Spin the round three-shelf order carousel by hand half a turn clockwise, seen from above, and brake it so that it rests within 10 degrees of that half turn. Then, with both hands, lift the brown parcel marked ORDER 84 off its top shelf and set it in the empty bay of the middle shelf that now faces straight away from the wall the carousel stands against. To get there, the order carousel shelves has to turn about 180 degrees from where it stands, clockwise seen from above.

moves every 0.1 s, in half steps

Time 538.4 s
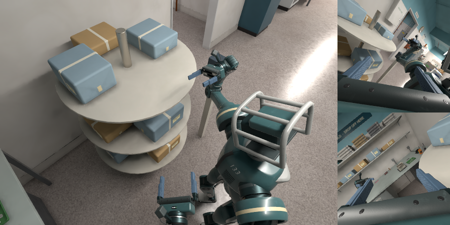C554 R532660418416507446453540579110e571729465 L508678311504507600591459499110e540733226

R500500500500500500460
R499502507501502499460
R494508520501504496460
R490514541503508491460
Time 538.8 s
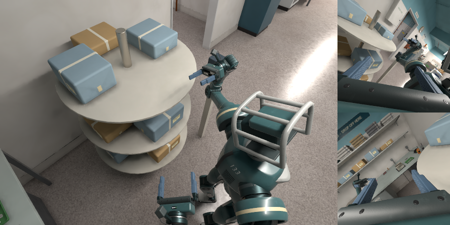C554 R531661421415509448455540580083e571730465 L508678311504507600591459499110e540733226

R486522562506512489460
R481530582507516484460
R478534596507520482460
R477538603508522480460
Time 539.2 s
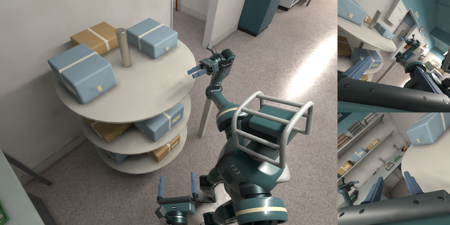C554 R527668439411522460471541587047e573731464 L508678311504507600591459499110e540733226

R478538605510522479460e537496505
R478538608510522479460e554492508
R480538606510522479466e552486510
R478538608510524479500e540482508
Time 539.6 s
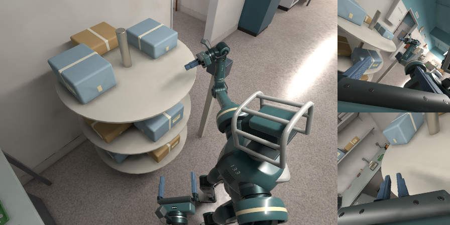C554 R523677462411539476491538592011e582730466 L508678311504507600591459499110e540733226

R477536606510524479500
R478536608511522480500
R478538608511522480500
R478538608510524479500
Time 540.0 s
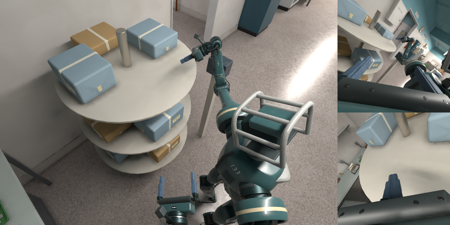C554 R518686485416553493512531594000e585726467 L508678311504507600591459499110e540733226

R480536606510524479500
R481534608511522480500
R481534608511522480500
R481534608511524480500
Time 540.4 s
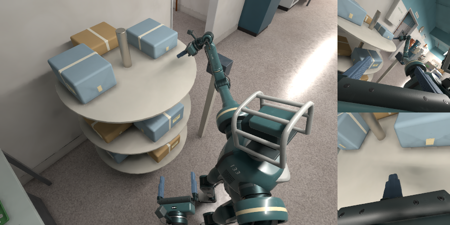C554 R514694508426566509531521593000e585719469 L508678311504507600591459499110e540733226

R480536606511524480500
R481536605511522480500
R485538601511522480500
R492542588511520480500
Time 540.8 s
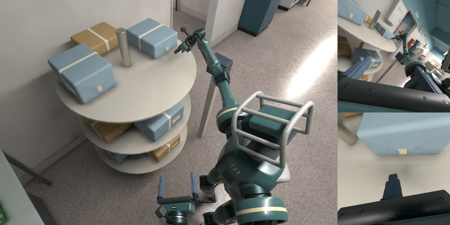C554 R511703530440576525547509588000e582709471 L508678311504507600591459499110e540733226

R499546569508518483500
R503548545507516487500
R506548525507512493500
R507542507504506496500
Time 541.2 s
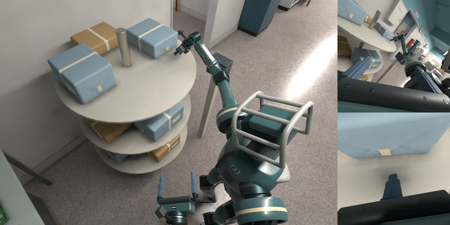C554 R512713539449579534556501583000e582707471 L508678311504507600591459499110e540733226

R506532491501504499500
R505520477500506500500
R510522462497508497500e523534494
R514524440496510496500e527540493
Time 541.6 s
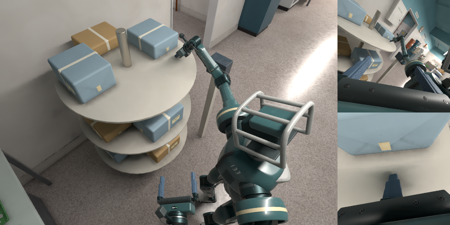C554 R514714534451578539561499579000e585714470 L508678311504507600591459499110e540733226

R515524422493510496500
R513524404490512496500
R512526391490512493500
R506526385490512493500
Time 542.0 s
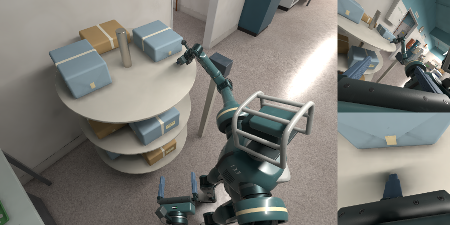C554 R516714514455578544569499573000e590723468 L508678311504507600591459499110e540733226

R499526384490510493500
R492526386487508493500
R486528388489506492500
R481528391491504492500
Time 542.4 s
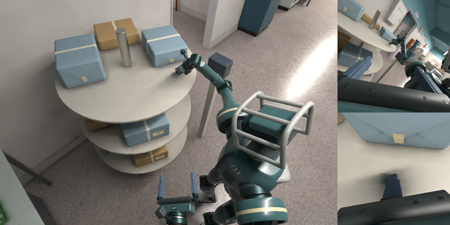C554 R513714491458579545573500568000e590724467 L508678311504507600591459499110e540733226

R477528393491502492500e490470510
R471530393490498490500
R467530394489496489500
R460530396490496487500
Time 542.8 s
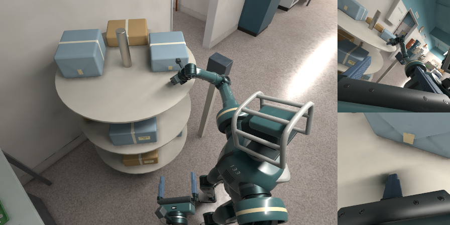C554 R505714470459580543573501568000e585715470 L508678311504507600591459499110e540733226

R453532397490494487500
R445532399490492487500
R441534403490492487500
R437534407490494487500
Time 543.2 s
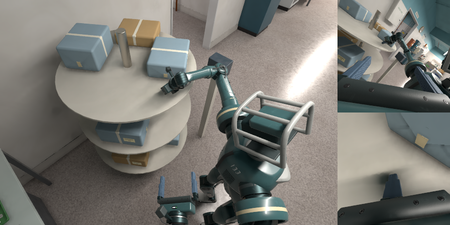C554 R491713451458581541571501571000e574693470 L508678311504507600591459499110e540733226

R433536411490496487500
R427536417490496487500
R423536421490498487500
R416536426490500487500e408446440
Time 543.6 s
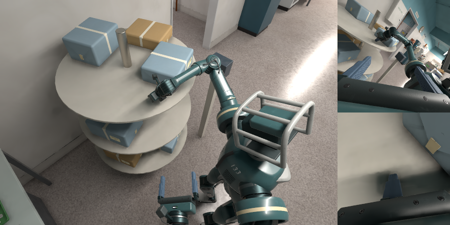C554 R473713437460582540571500570000e558672461 L509677311504507600591460499110e540733226

R412538430490500487500
R413538437491500489500
R422538445491502489500
R443538455
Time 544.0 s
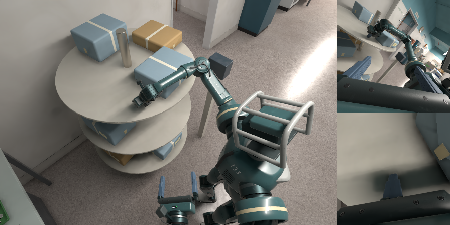C554 R455713428463584540573500568000e540664447 L508677311504507600591459499110e540733226

R463538464491500492500
R484538473
hold
hold
R504536482
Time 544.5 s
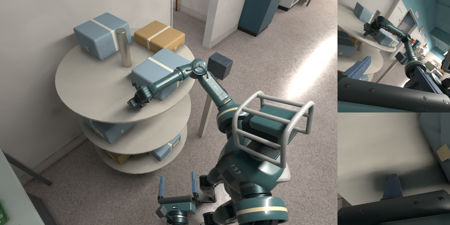C554 R451713426462584540574501568000e535663442 L509677311504507600591460499110e540733226

R504526482
R504510484e496506501
R501480487497494494500e501500501
R497444497501490501500
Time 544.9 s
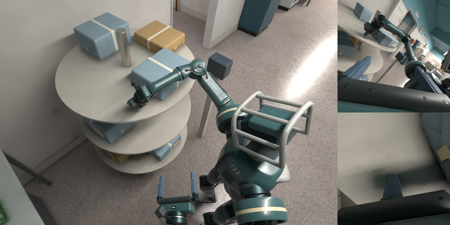C554 R451710425463585538572499570000e535664442 L508678311504507600591459499110e539733226

R493410507506486508500
R493396516509482514500
R493396521511480514500
R497404528513480515500e533488518
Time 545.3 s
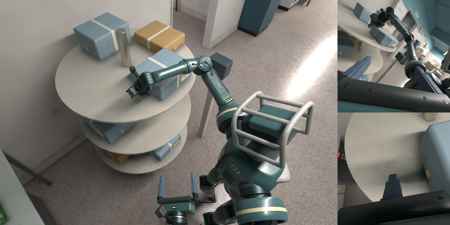C554 R450688428450578538561500579000e541658442 L508677311504507600591459499110e539733226

R509424545510482513500
R522446561507488507500
R533468578504494504500
R543484587
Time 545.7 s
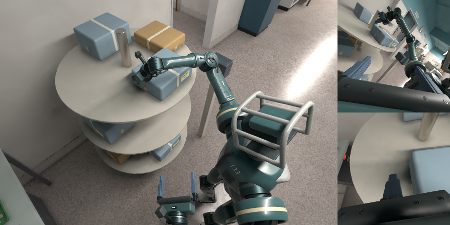C554 R455677443443573537555500584000e550659450 L508677311504507600591459499110e539733226

R549492596501500501500e553540552
R552496599e550546549
R550496597e548546542
R550494594
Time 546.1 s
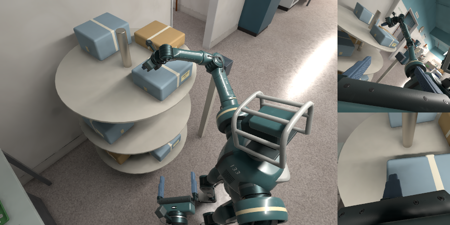C554 R467676464443573537555500584000e562668461 L508677311504507600591459499110e539733226

R550494594
R550494597
R552494599
R550494597
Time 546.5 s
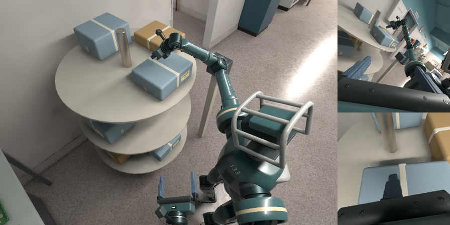C554 R478675485443573537554500584000e570677466 L508677311504507600591459499110e539733226

R549494596
R550494597
R552494599
R550494597
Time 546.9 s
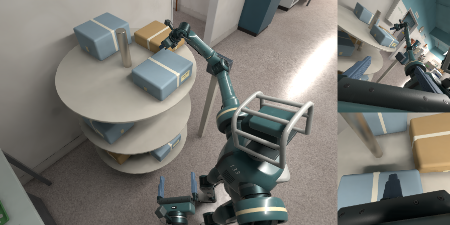C554 R489674506443573537554501584000e574683469 L508677311504507600591459499110e539733226

R550492597e504508501
R552494596501502499500
R550500592
R549506584
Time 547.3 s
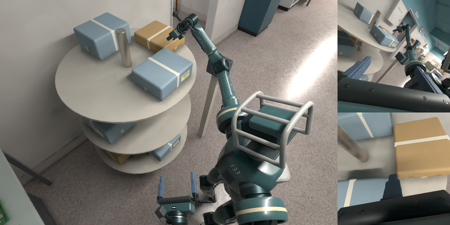C554 R501674527443574537554501584000e575682469 L508677311504507600591459499110e540733226

R546524570
R543542553
R541564535
R538580521
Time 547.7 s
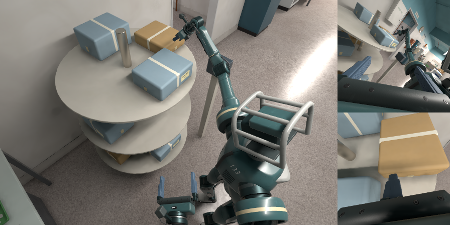C554 R510685537443573537554500584000e577689470 L508678311504507600591459499110e540733226

R535588512
R535590510501502501500
R533586510e508592494
R528580508e508574491
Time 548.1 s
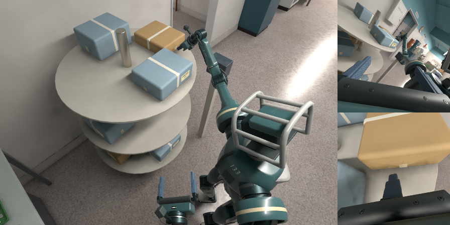C554 R517704539443573538555500584000e579712470 L508677311504507600591459499110e540733226

R521566504e507558490
R511554500
R507538493500502497500
R507528482
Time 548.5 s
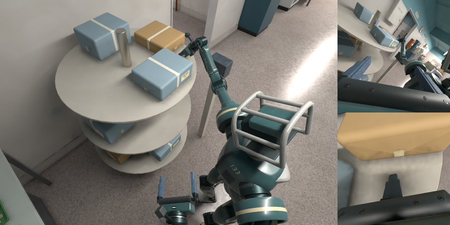C554 R520715538443573538556499583000e580723468 L508677311504507600591459499110e539733226

R507516467499504499500
R510518448496508499500
R509518425493510496500
R508520409491510494500e518540484
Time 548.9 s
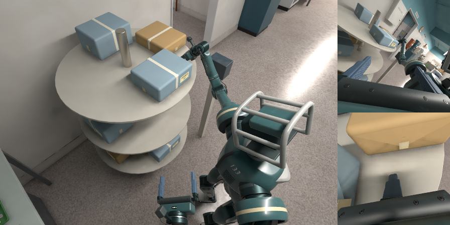C554 R522715527446572543562499579000e582731465 L508678311504507600591459499110e540733226

R505520395490508493500e535528487
R501520385489508492500e547512493
R496522381489506492500e549496498
R489522380489504492500e548484502
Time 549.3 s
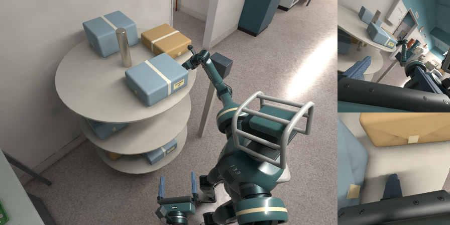C554 R522714504451574546567499574000e591734464 L508678311504507600591459499110e539733226

R481522383487502490500e538466510
R475524383487498490500e517466511
R468524387489496492500e489476511
R464526391490496490500
